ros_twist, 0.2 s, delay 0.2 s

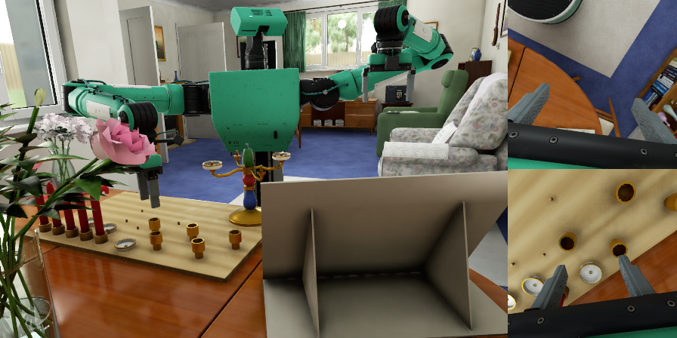R 603 -232 131, 0 0 -100, 75 66 0, 68. L 352 406 344, 0 0 -100, 0 100 0, 110. Base. Camera 1427 134 427, -96 -11 -26, -10 99 -5

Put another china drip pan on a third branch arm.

right_twist: {linear: {x: 0.069, y: -0.116, z: -0.099}, angular: {x: 0.00, y: 0.00, z: 0.00}}
right_gripper: {position: 0.068}
left_twist: {linear: {x: 0.000, y: 0.000, z: 0.000}, angular: {x: 0.00, y: 0.00, z: 0.00}}
left_gripper: {position: 0.110}
cmd_vel: {linear: {x: 0.000, y: 0.000}, angular: {z: 0.00}}
